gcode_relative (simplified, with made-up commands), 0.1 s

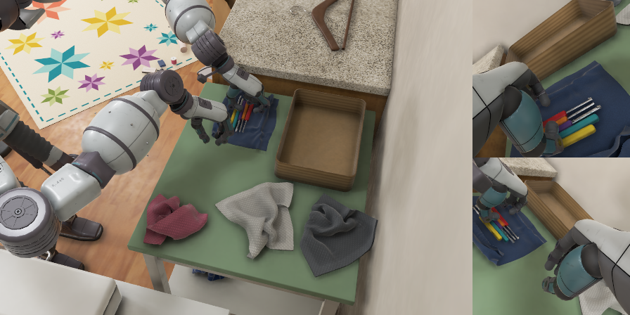R 718 16 105, 1 0 -100, 93 37 1, 13, tips 22 41 153, 30 75 154, 6 75 154. L 780 228 25, 6 0 -100, -100 0 -6, 18, tips 24 -31 133, 25 -85 135, 8 -54 93. Camera 1004 -855 1079, -16 63 -76, 97 23 -1

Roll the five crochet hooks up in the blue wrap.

T1 G91 G1 X0.0 Y0.1 Z0.0 A0.0 B0.0 C0.0 S13.0
T2 G91 G1 X0.2 Y-0.2 Z-0.4 A0.2 B-0.9 C-0.1 S18.2
